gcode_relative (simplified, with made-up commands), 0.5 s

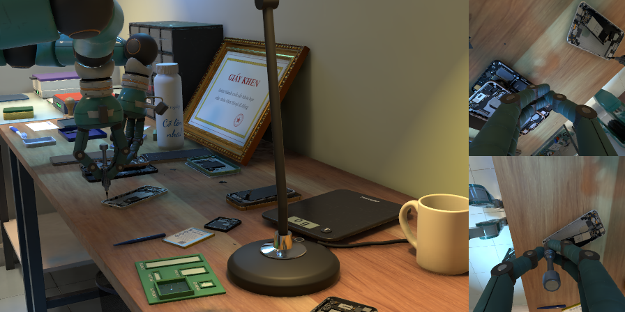R 471 -76 65, 1 0 -100, 100 -4 1, 4, tips 0 -11 144, 12 10 146, -12 11 146. L 552 70 52, -28 -13 -95, -70 -65 29, 0, tips 0 5 145, 12 -3 147, -12 -5 146. Base. Camera 172 -1256 391, 43 87 -25, 90 -45 -2

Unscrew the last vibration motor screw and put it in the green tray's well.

T1 G91 G1 X1.3 Y-2.6 Z-0.2 A-0.3 B0.2 C57.7 S0.0
